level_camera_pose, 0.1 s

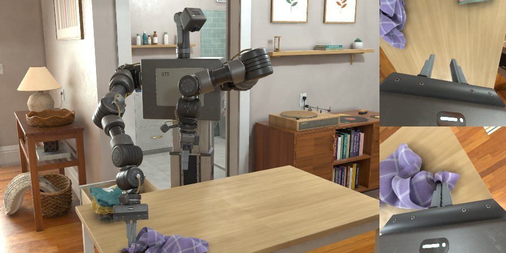R -194 625 1170, 6 87 -50, -99 0 -13, 2. L -25 433 1391, -9 100 -1, -4 0 100, 39. Base. Camera 1445, 0 21 98, 100 1 0
R452656543506587450401500487002 L494608598491600499496500600039 B500500500

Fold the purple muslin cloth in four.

R452651543506587450401500487000
